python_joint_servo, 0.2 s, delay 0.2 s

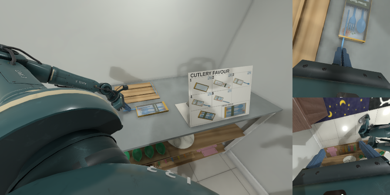R joints 12 135 -42 115 -41 53 104, 286 -481 166, 8 15 -98, -87 49 1, 107. L joints 45 109 -83 117 -68 24 -42, 321 453 19, 45 -26 -86, -51 -86 0, 5. Torso joints 329. Base. Head 45 40. Camera 89 60 487, 54 54 -64, 71 -71 0
right.servo_j([0.215, 2.348, -0.729, 2.007, -0.723, 0.923, 1.810])
right.gripper.move(0.107)
left.servo_j([0.777, 1.905, -1.442, 2.040, -1.189, 0.422, -0.726])
left.gripper.move(0.005)
torso.move(0.329)
base.move(0.000, 0.000, 0.000)
head.move(0.786, 0.698)

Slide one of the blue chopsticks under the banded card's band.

left.servo_j([0.766, 1.889, -1.422, 2.037, -1.216, 0.423, -0.690])
left.gripper.move(0.000)
